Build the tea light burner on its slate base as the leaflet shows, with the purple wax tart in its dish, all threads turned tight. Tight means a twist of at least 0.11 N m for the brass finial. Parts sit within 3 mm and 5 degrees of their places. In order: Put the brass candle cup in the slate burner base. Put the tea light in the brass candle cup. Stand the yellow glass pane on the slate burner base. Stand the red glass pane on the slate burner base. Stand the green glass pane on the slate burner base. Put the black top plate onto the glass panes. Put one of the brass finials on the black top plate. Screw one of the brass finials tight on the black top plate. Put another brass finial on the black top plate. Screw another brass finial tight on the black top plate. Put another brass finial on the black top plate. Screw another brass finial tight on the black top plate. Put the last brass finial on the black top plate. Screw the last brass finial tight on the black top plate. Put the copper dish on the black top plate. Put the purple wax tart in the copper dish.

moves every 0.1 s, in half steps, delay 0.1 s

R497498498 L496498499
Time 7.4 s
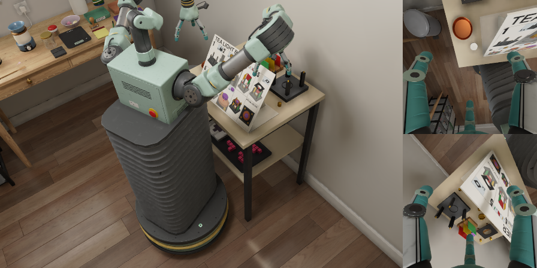C548 R550738552500600500417500556142t500418647i571541647m429541647e540655486 L464736626500600500583500444142t500582647i571459647m429459647e397688645

R498492499 L498494499
R498482499e502486507 L498482499e503486500
R497466500e502468507 L498466499e503470500
R496448499e502452507 L496448499e502454501
R496434499e498442506 L496436499e501442498
R496432499e498442506 L496434499e501440498
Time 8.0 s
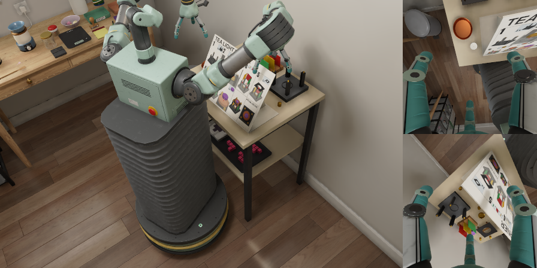C548 R550733552500600500417500556142t500418647i571541647m429541647e540651486 L464731626500600500583500444142t500582647i571459647m429459647e397684645

R497436498e500444507 L497438498e501442498
R498440499e502446507 L498442499e503444500
R498444499e502446507 L498444499e503446500
R497444500e502446507 L498444499e503448500
R496444499e502448507 L496444499e502448501
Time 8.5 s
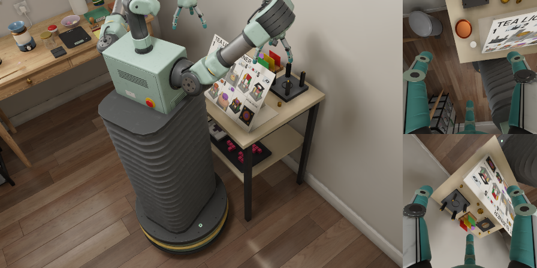C548 R550720552500600500417500556142t500418647i571541647m429541647e539639486 L464719626500600500583500444142t500582647i571459647m429459647e397672644

R496444499e502448507 L496444499e502448501
R497446498e504448508 L496446499e502450501
R498452499e506450509 L496454499e503454502
R498466499e507460510 L498466499e502466504
Re507476510
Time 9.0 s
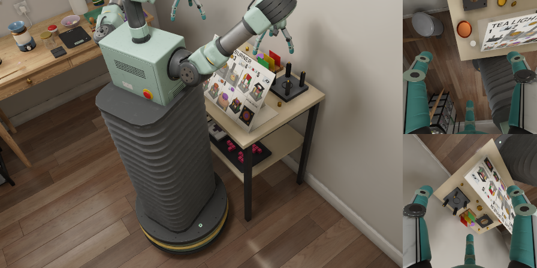C548 R550710552500600500417500556142t500418647i571541647m429541647e539628486 L464707626500600500583500444142t500582647i571459647m429459647e397661644

hold
hold
hold
hold
hold
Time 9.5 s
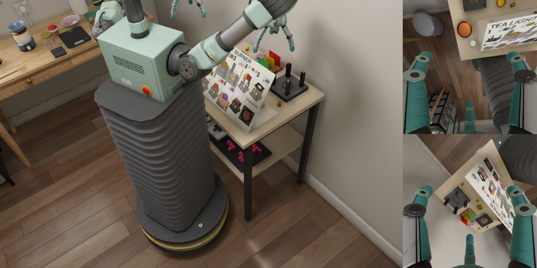C548 R550708552500600500417500556142t500418647i571541647m429541647e540625486 L464706626500600500583500444142t500582647i571459647m429459647e397658645

B500500499
B500499493
B499497485
B498495475
B498493467
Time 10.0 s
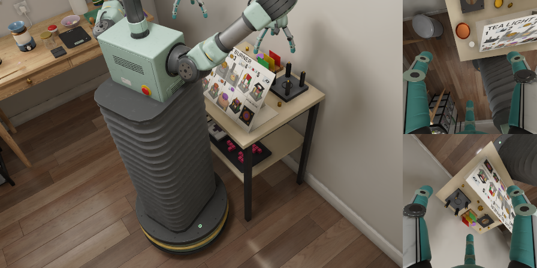C548 R551708548500600500419500558142t500418647i571541647m429541647e539624483 L467706625500600500581500442142t500582647i571459647m429459647e400658645

B498491458
B497490450
B496489442
R497496498 B496488436
B496486431
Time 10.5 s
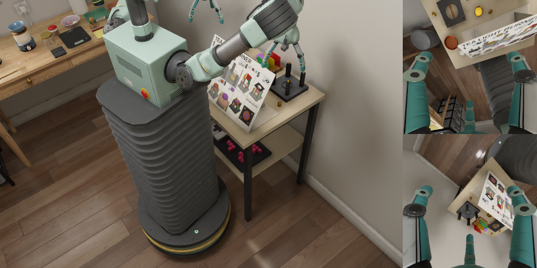C548 R557708524500600500429500570142t500418647i571541647m429541647e535624461 L486706613500600500571500430142t500582647i571459647m429459647e424658643

B495485426
B494485422
B494484419
B495484417
B495484416
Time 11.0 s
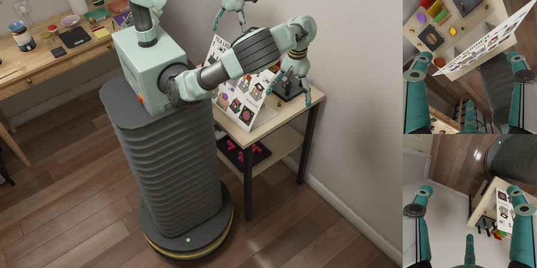C548 R557708476500600500453500589142t500418647i571541647m429541647e519624426 L516706581500600500546500411142t500582647i571459647m429459647e462658631

L496498501 B494484416
B494484418
B495484421
B495485424
B495486428
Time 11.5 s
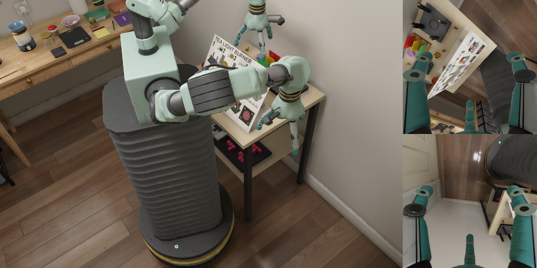C548 R544708434500600500479500598142t500418647i571541647m429541647e491624394 L533706547500600500521500402142t500582647i571459647m429459647e499658607

B496487433
B496488439
B496489446
B497491454
B498493463
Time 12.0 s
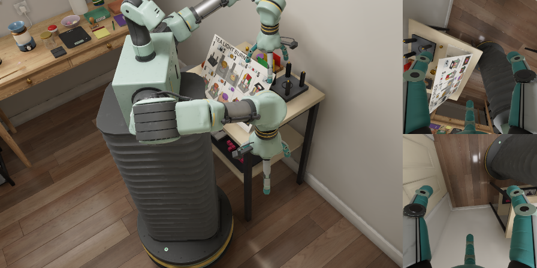C548 R524708402500600500503500600142t500418647i571541647m429541647e463624376 L541706514500600500497500400142t500582647i571459647m429459647e521658581

B499494471
B499496480
B499498489
hold
hold
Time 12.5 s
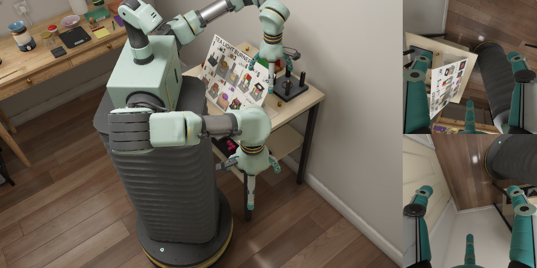C548 R514708391500600500513500599142t500418647i571541647m429541647e450624371 L541706501500600500487500401142t500582647i571459647m429459647e528658569

hold
hold
hold
L510510520t500496500i496502500m504502500
L524526544t500488500i489506500m511506500
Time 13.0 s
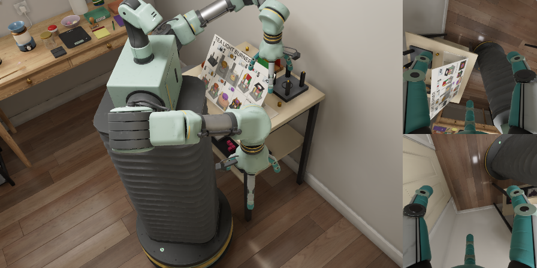C548 R514708391500600500513500599142t500418647i571541647m429541647e450624371 L541706501500600500487500401142t500582647i571459647m429459647e528658569

L542546577499502498500t500488500i490506500m510506500
L555558600t500490500i491506500m509506500
L565568615499504498500t500494500i491506500m509506500
L568572620t500495500i490505500m510505500
L570574621499504498500t500495500i490505500m510505500
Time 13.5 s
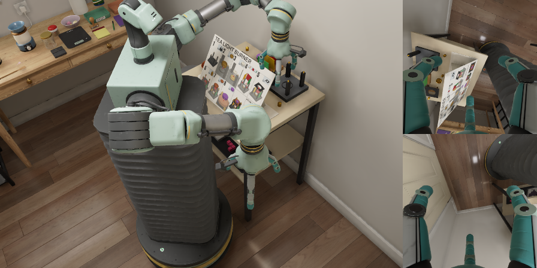C548 R514707391500600500513500599142t500418647i571541647m429541647e450624371 L552716518500600500486500401112t500566647i555469647m445469647e525664581

L570574621499504498500t500493500i490505500m510505500
L566576621499504498500t500492500i490506500m510506500
L560576622499504498500t500492500i490506500m510506500
L546580627t500492500i490506500m510506500
L532582629499504498500t500492500i495503500m505503500
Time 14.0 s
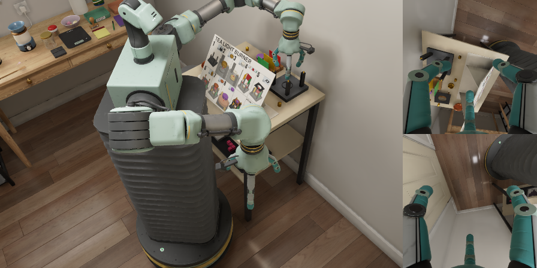C548 R514707391500600500513500599142t500418647i571541647m429541647e450624371 L566733543501600499483499402082t500555647i540477647m460477647e519674595

L510584631t500492500i495503500m505503500
L490584630501504497500t500489500
L465584628501504497500t500498499i496503499m504503499
L446582622t500488498i483510495m517510495
L428578617499504498500t500497500i498501500m501501500
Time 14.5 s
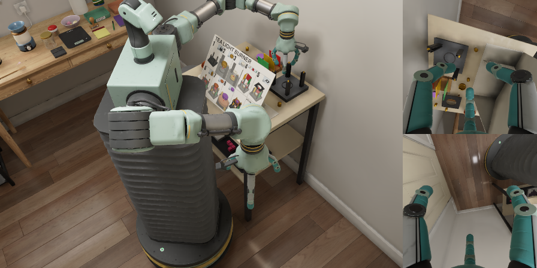C548 R514707391500600500513500599142t500418647i571541647m429541647e450624371 L568749567501600498480499402064t500543647i534481647m467481647e509683608

L418576611t500488498i490505497m510505497
L410574608499504498500t500500501i508495502m492495502
L410574607
L410572607499504498500t500504501m492496502
L411574604
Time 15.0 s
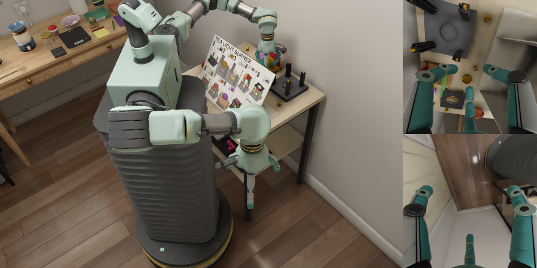C548 R514707391500600500513500599142t500418647i571541647m429541647e450624371 L552766591502600498478498403054t500536646i530483646m470483646e489690623

L414580598499504498500
L422584587
L444580563
L466566539
L484542517
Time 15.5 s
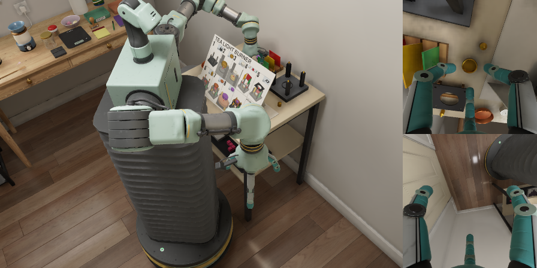C548 R514707391500600500513500599142t500418647i571541647m429541647e451624371 L535784611503600497476498403060t500538647i533481647m467481647e473692629

hold
hold
hold
hold
hold
hold
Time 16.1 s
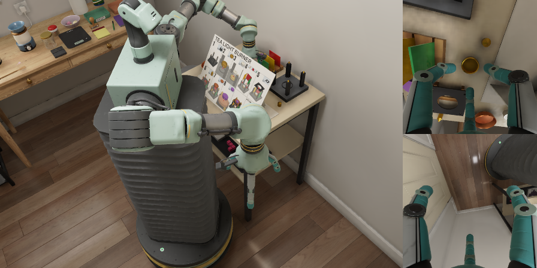C548 R514707391500600500513500599142t500418647i571541647m429541647e451624371 L533789613503600497476498403060t500538647i533481647m467481647e473693629

L498494496
hold
hold
hold
L497514499
L498532496
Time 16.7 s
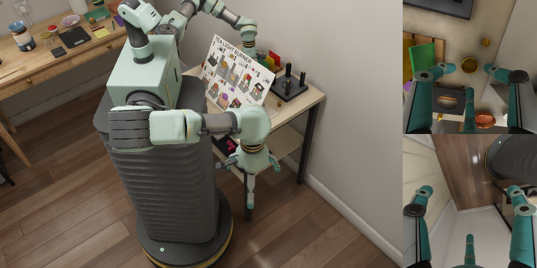C548 R514707391500600500513500599142t500418647i571541647m429541647e451624371 L533788613503600497476498403060t500538647i533481647m467481647e472693629

L498548496
L498552496
L499548498
L497540499
L497524499
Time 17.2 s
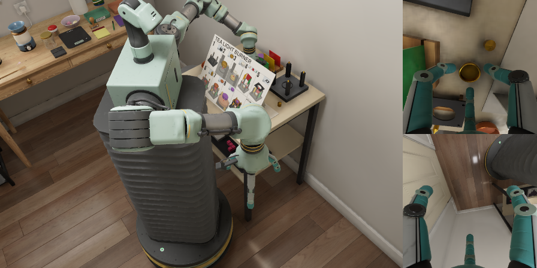C548 R514707391500600500513500599142t500418647i571541647m429541647e451624371 L534798612503600497476498403060t500538647i533481647m467481647e476696628

hold
L497502499
hold
hold
hold
Lt500496500i496502500m504502500
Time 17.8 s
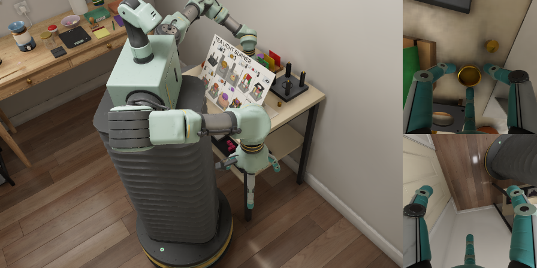C548 R514707391500600500513500599142t500418647i571541647m429541647e451624371 L534801612503600497476498403060t500538647i533481647m467481647e478698627

Lt500495500i496503500m505502500
Lt500495500i496503500m505502500
Lt500495500i496503500m505503500
Lt500495500i496502500m504503500
Lt500495500i496502500m504503500
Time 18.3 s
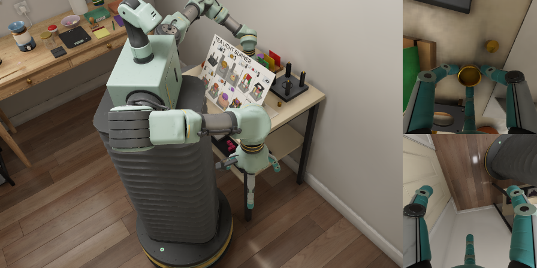C548 R514707391500600500513500599142t500418647i571541647m429541647e451624371 L534801612503600497476498403046t500531647i528484647m473484647e478698627

Lt500498500i498501500m501500500
Lt500496499i495503498m506503498
Lt500492497i489506496m511506496
Lt500489496i485508494m515509494
L497492499
L497472499
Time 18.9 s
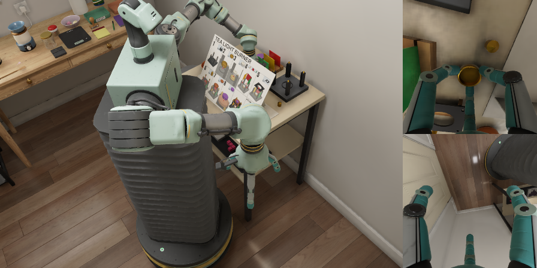C548 R514707391500600500513500599142t500418647i571541647m429541647e451624371 L534801612503600497476498403042t500528646i525485646m475486647e478698627

L499446498i487508495
L499412498
L502388495
L517374489500502500500
L536378478500504500500
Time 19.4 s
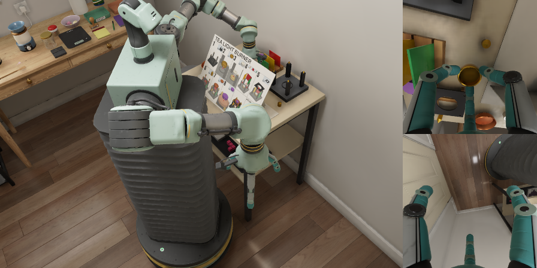C548 R514707391500600500513500599142t500418647i571541647m429541647e451624371 L534787612503600497476498403041t500528646i525486646m476486647e473694629

L565398464500506500500
L588420452500508500500e577488476
L606440444500510500500e599492461
L614448442500510500500
L615454439500512500500
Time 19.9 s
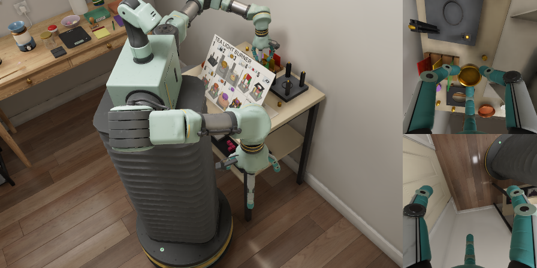C548 R514707391500600500513500599142t500418647i571541647m429541647e451624371 L548770605504600497472498404041t500528646i525486646m476486647e480691627

L615462439500510500500
L611484439500510500500
L603514443500510500500
L575556457
L545588474
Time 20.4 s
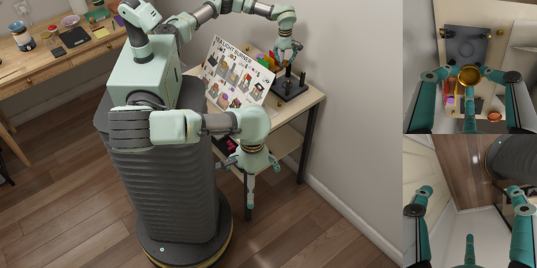C548 R514707391500600500513500599142t500418647i571541647m429541647e451624371 L574765592502600496464497407041t500528646i525486646m476486647e503691613

L519590489
L505574497
L500542500
hold
L497504499
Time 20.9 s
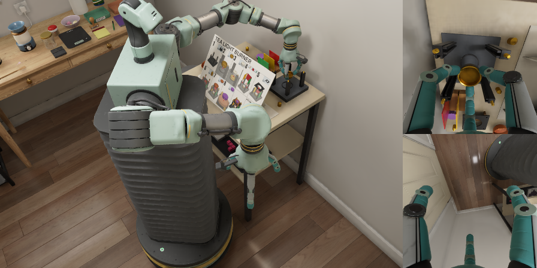C548 R514707391500600500513500599142t500418647i571541647m429541647e450624371 L578781590502600496463497407041t500528646i525486646m476486647e510699606

hold
hold
hold
hold
L497514499502502499500
L497532499
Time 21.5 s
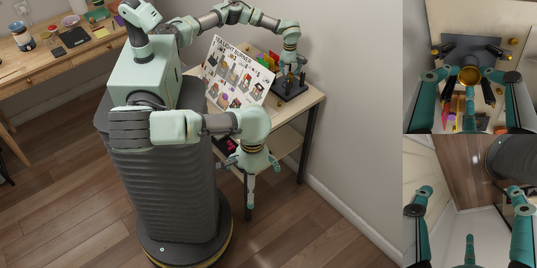C548 R514707391500600500513500599142t500418647i571541647m429541647e450624371 L578782590503600496463497407041t500528646i525486646m476486647e510700606

L496548497
L497554499
L497548499
L497538499
L497528499
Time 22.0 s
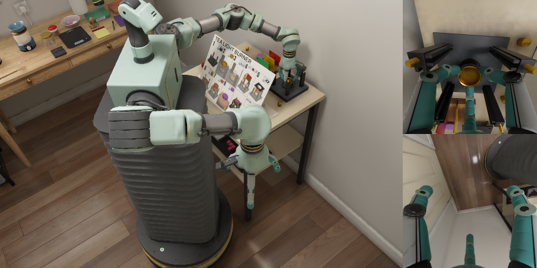C548 R514707391500600500513500599142t500418647i571541647m429541647e450624371 L578792590503600497462498408041t500528646i525486646m476486647e512705603

L497520499
hold
L497502499
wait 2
Lt500495498i493504498m507504497
Lt500499500i499500500m500500501
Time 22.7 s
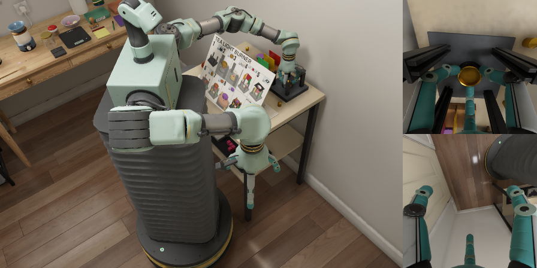C548 R514707391500600500513500599142t500418647i571541647m429541647e450624371 L578795590503600497462498407041t500528646i525486646m476486646e512707602

Lt500501500i501499500m499499500
Lt500503500i502499500m498499500
Lt500503500i503499500m497498500
hold
Li500499500m498499500
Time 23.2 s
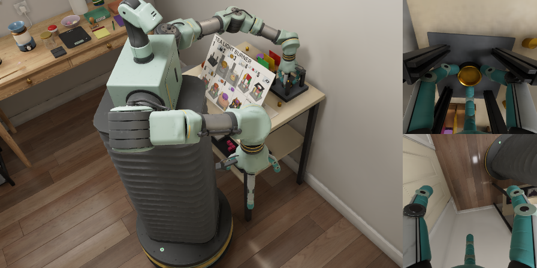C548 R514707391500600500513500599142t500418647i571541647m429541647e450624371 L578795590503600497462498408047t500532647i528484647m473484647e512707602

Lt500501500m498499500
L497484499
L497464499i500500499
L497432499i501500500
L497400499i501500500
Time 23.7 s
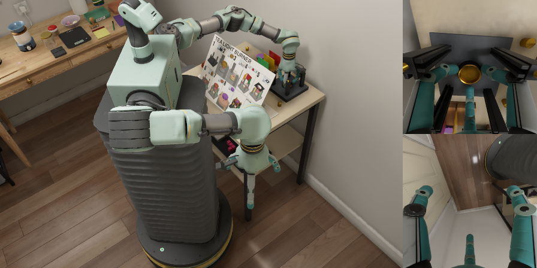C548 R514707391500600500513500599142t500418647i571541647m429541647e450624371 L578793590503600497462498408051t500533647i528483646m471483647e512706602

L489376505500496500500
L478362513500492500500
L451380533499480503500
L420416555499468503500
L394458574499456503500
